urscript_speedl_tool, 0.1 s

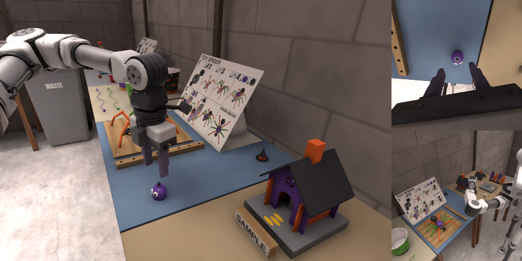R -92 319 444, 1 100 1, 71 0 -71, 52. Base. Camera 414, 0 45 89, 100 -1 0

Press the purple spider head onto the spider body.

speedl(in_tool([0.000, 0.000, 0.019, 0.00, 0.00, 0.00]), a=5)
rq_move(135)
set_base([0.000, 0.000, 0.00])
